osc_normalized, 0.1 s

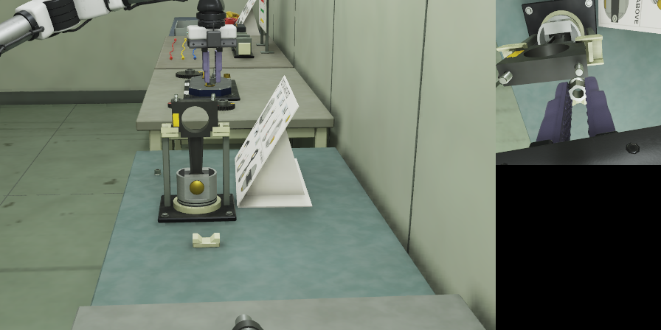R 808 246 339, 0 1 -100, 99 12 0, 15. Base. Camera 778 -1414 641, 7 95 -30, 100 -7 0

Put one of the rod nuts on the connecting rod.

[-0.003, 0.005, -0.019, 0.000, 0.000, 0.000, 1.00, 0.000, 0.000, 0.000]
